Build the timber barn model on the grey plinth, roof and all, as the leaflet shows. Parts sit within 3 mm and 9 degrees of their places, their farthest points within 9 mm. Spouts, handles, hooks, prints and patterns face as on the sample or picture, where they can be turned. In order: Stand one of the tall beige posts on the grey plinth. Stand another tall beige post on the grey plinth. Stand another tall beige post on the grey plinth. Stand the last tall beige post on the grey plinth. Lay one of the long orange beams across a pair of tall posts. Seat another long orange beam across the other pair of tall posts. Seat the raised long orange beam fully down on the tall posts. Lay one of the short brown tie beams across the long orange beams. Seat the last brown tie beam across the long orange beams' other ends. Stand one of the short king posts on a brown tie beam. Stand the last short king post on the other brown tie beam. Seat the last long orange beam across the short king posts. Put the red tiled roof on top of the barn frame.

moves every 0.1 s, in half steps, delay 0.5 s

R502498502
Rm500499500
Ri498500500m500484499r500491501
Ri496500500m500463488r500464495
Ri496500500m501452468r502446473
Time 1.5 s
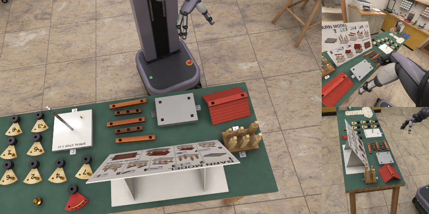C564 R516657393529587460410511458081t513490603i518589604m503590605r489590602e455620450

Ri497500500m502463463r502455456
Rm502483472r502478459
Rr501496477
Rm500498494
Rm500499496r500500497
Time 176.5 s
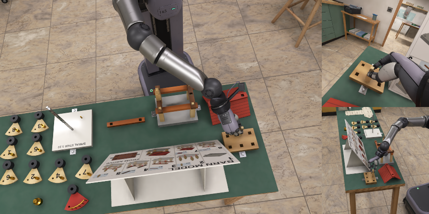C564 R554721332553585503506500400000t513530604i513547605m506536557r492534551e469667397

R489432511m500501499r500501499
R470422524
R445420542
R424422556
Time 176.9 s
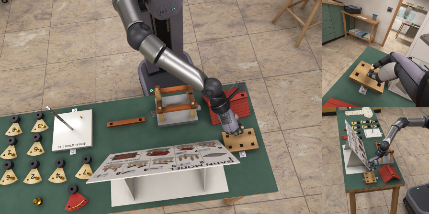C564 R554719332553585503506500400000t513530604i514547606m506537554r492534549e468665397

R411428565
R405432569
R402434571
R402434573
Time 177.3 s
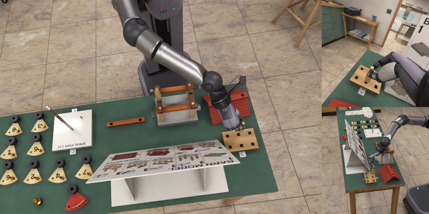C564 R552710333553585503506500400000t513530604i514547606m506537553r492535548e465660397

R402434573
R402436573
R407446569
R413466566
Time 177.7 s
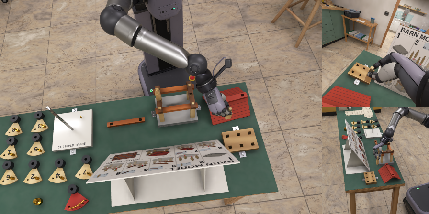C564 R539698342553585502505499400000t513530604i514547606m506538553r492536548e448647400

R432492553
R457518533
R481526517
R496522506
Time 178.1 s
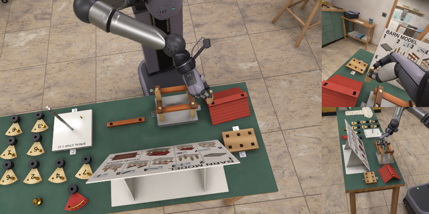C564 R521686355554584502505499400000t513530604i514547606m506538553r492536548e425639409

Rt502509497r500501499
hold
hold
hold
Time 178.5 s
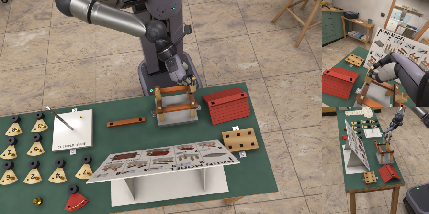C564 R510684363553584502505499400000t513530604i514547606m506538553r492536548e416640413

hold
hold
R504500500
hold
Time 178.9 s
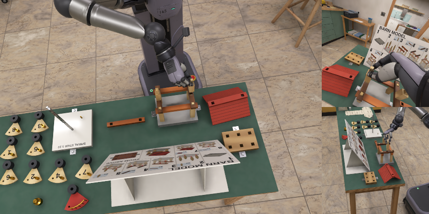C564 R510687363553585503506500400000t513530604i514547606m506538553r492536547e415641413

hold
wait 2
R502502502498502502500
R502508500496502502500
R502512500
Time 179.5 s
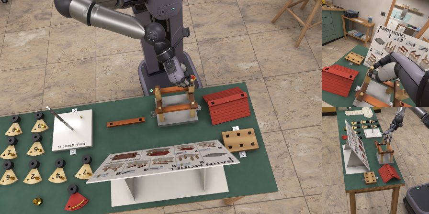C564 R510688363553585503506500400000t513530604i514547606m506538553r492537547e415641413

R502514500496500500500
R500514500
R500512500
R500512502
R502512502
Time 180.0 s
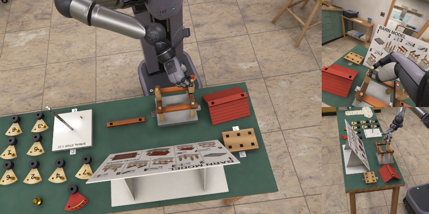C564 R510688363553585501505499400000t513530604i514547606m506538553r492537547e415641413

R502514502
R502516502500502500500
R502518500
R502518500
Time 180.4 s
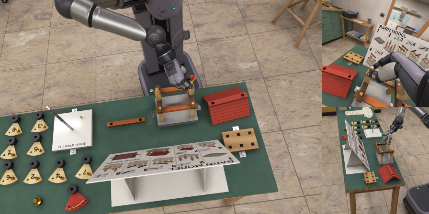C564 R509691362553585500505497400000t513530604i514547606m506538553r492537547e415641412

R504514500
hold
R502498500
R502494500
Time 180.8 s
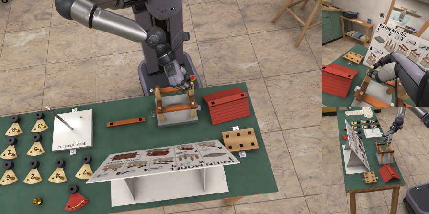C564 R509692363553585500505497400000t514530604i514547606m506538553r492537547e415642412

hold
hold
hold
hold
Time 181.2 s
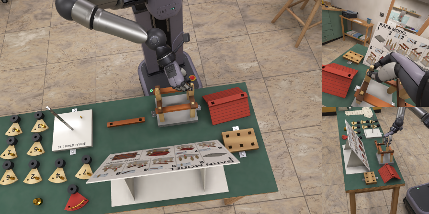C564 R510694363553585500504497400000t515530604i514547606m506538553r492537547e416642411

R502498502500498500500
R502502502500492498500
R500506502500490498500
R500510502500490498500
R500514502
R502518502t500508498i501489496
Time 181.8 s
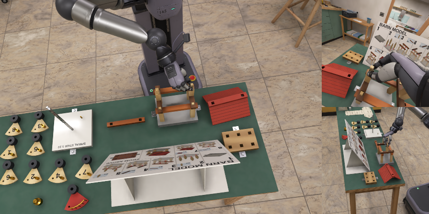C564 R510694362553585500504497400000t514530604i514548606m506538553r492537547e416642411

R502522502
R502524502
R502528502
R502534502
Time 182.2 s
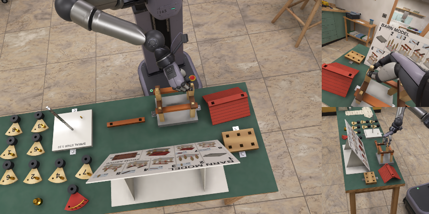C564 R509694362554584502509497400000t515530604i514547606m506538553r492537547e415643411

R502538500t498510497i501491496
R502542500
R502548500
R502552500
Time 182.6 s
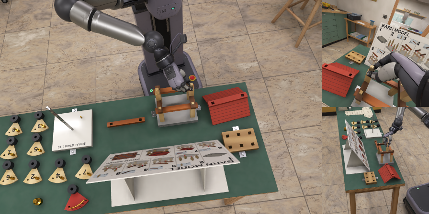C564 R509695362555584502510496401000t515529604i514547606m506538553r492537547e414644411

R504502494502500500500
hold
hold
hold
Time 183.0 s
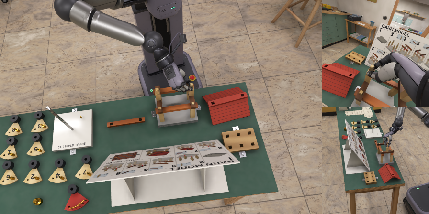C564 R509695363556583501510495401000t515530604i513548605m506538553r492537547e414644411

hold
hold
R502504498
R502502498
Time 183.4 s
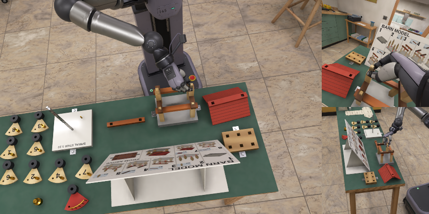C564 R510695362556583502510495401000t515530604i513547605m506538553r492537547e414644411

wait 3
Rt500505499i501496499
Rt500501500i500500501
R502502500t500498500i500501500
Rt500497500i500503500
Rt500496500i500504499
Rt499492500i499509500m500500502r500499502
Rt498492500m500499504r500499504
Rt497493499r500499504
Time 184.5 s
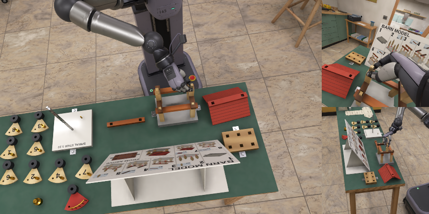C564 R510694362556583502510495401002t515528605i513548606m506538553r492537547e414644411

Rt499498500m500499506r500499505
Rt499501500i500501500r500499504
R502488502m500501503r500499504
R500470502m500500502r500499503
